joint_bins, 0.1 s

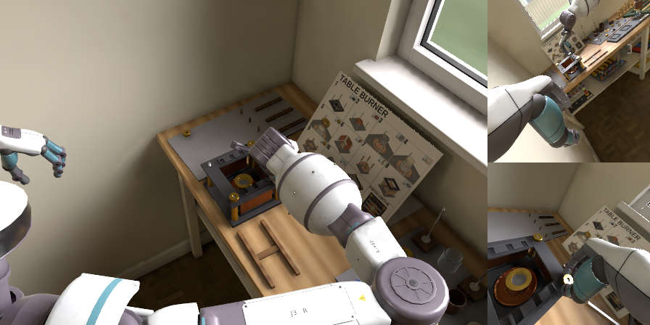R joints 119 75 -99 117 54 -69 70, 695 -421 135, 1 1 -100, 94 -35 0, 17, tips 21 39 153, 33 77 154, 9 75 154. L joints 121 75 -83 137 97 -60 4, 500 177 255, 1 0 -100, -50 86 -1, 58, tips 21 -19 153, 30 -97 154, 6 -97 155. Torso joints 453. Base. Camera -123 -447 1100, 66 10 -75, 15 -99 0

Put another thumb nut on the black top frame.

134 118 123 125 131 102 165 5 128 128 128 128 128 128 128 128 128 129 128 129 128 129 127 128 124 128 128 128 128 128 128 128 128 128 126 128 128 128
